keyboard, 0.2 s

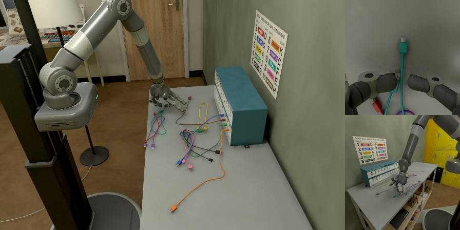R -100 862 1390, 8 97 24, 97 -1 -25, 13, tips 0 -19 158, 30 125 157, 0 17 160, -30 125 157. Base. Camera 893, -3 55 83, 100 5 0

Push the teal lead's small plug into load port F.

> d2 f4 w5 x5 thumb 0 3 -2 index 0 -2 2 middle 0 -5 -2 ring 0 -3 2
